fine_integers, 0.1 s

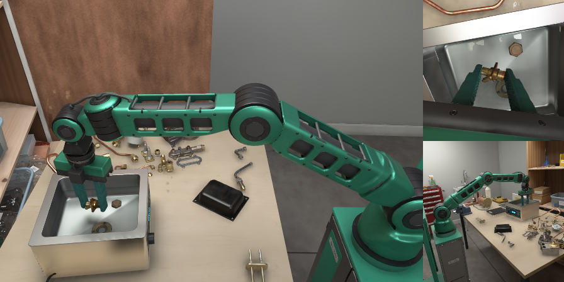R 1061 -123 110, -1 0 -100, -98 20 1, 45. Camera 774 501 830, -3 -79 -62, -100 1 4
106141,-12313,10998,19794,-24319,-28,4489

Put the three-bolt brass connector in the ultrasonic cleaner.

106155,-12333,7778,19819,-24352,-15,3497
